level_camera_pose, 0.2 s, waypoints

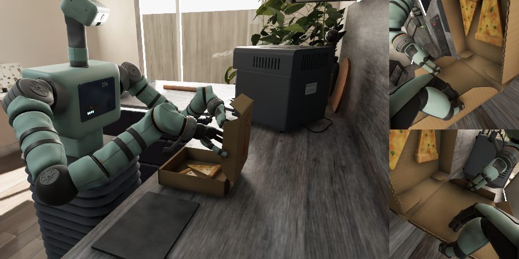R 90 306 669, 75 46 -48, 54 0 84, 30, tips 13 16 104, 18 58 105, 4 60 105. L 149 314 837, 84 45 -29, 32 0 95, 0, tips 16 -35 103, 18 -46 104, 4 -45 104. Base. Camera 456, 0 34 94, 100 1 0
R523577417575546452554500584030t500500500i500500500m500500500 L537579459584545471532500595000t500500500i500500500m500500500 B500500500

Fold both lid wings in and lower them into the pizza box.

R523577418572547449557501582004t501521495i500493498m500497499 L537579458584546471532501595000t504484492i500505499m500503498
